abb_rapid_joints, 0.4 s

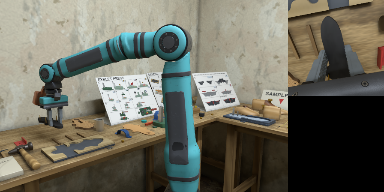R joints -7 -1 107 0 73 24, 637 68 93, 0 0 -100, 30 95 0, 33. Camera -189 782 386, 46 -87 -17, -89 -46 0
MoveAbsJ [-6.7,-0.6,107.4,0.0,72.9,24.4], vmax, fine, tool0;
g_MoveTo 33.0;

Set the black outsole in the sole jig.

MoveAbsJ [-9.7,-4.8,111.8,0.3,72.9,61.9], vmax, fine, tool0;
g_MoveTo 23.4;
